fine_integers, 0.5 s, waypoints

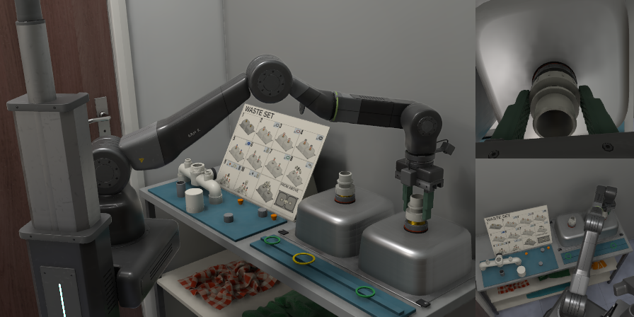R 233 -723 157, 0 0 -100, -71 -70 0, 51. Base. Camera -1185 -648 781, 91 24 -33, 24 -97 -5
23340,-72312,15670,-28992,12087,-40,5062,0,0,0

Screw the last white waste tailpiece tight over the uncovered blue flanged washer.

23308,-72351,15498,-28489,13157,58,6562,-5,-2,-1
